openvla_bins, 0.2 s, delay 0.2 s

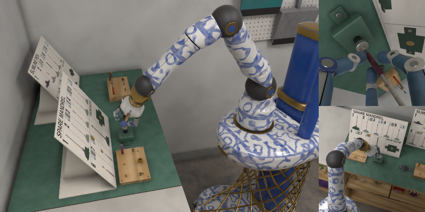R -139 54 1178, -37 49 79, -59 -78 21, 20, tips 0 -18 146, 16 9 147, -15 9 146. Camera 797, -2 -83 -56

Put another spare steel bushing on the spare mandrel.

137 120 107 123 133 127 22 128 130 127 123 125 127 132 126 126
